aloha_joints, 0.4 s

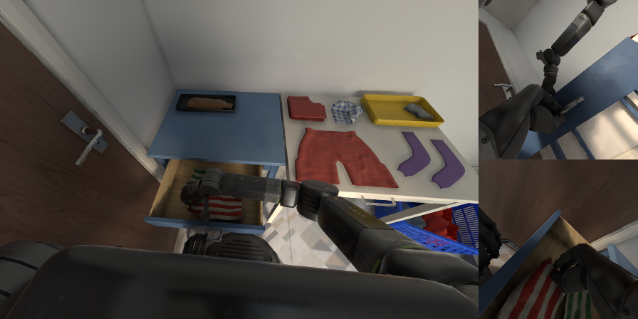R joints 46 -2 -88 83 47 -50 -10, 278 210 716, 5 0 -100, -5 100 0, 0, tips 21 44 122, 24 59 127, 3 55 125, -13 49 122, -27 51 110. L joints -32 25 -50 82 -132 -82 139, 152 152 690, 89 2 -45, -45 2 -89, 0, tips 15 -41 124, 20 -50 125, 5 -46 122, -13 -48 122, -29 -53 110. Torso joints 297. Base. Head 5 55. Camera 79 8 1375, 54 5 -84, 9 -100 0
[-0.564, 0.430, -0.872, 1.431, -2.307, -1.426, 2.420, 0.00, 0.015, -0.041, 0.124, 0.020, -0.050, 0.125, 0.005, -0.046, 0.122, -0.013, -0.048, 0.122, -0.029, -0.053, 0.110, 0.800, -0.028, -1.536, 1.446, 0.820, -0.879, -0.178, 0.00, 0.021, 0.044, 0.122, 0.024, 0.059, 0.127, 0.003, 0.055, 0.125, -0.013, 0.049, 0.122, -0.027, 0.051, 0.110, 0.297, 0.000, 0.000, 0.000, 0.087, 0.958]

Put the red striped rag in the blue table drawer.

[-0.566, 0.429, -0.875, 1.427, -2.305, -1.437, 2.438, 0.00, 0.018, -0.073, 0.108, 0.019, -0.030, 0.116, 0.005, -0.040, 0.119, -0.013, -0.047, 0.122, -0.027, -0.045, 0.107, 0.779, -0.086, -1.548, 1.340, 0.821, -0.834, -0.212, 0.00, 0.020, 0.072, 0.107, 0.019, 0.036, 0.116, 0.004, 0.045, 0.120, -0.013, 0.050, 0.122, -0.027, 0.051, 0.110, 0.297, 0.000, 0.000, 0.000, 0.087, 0.957]
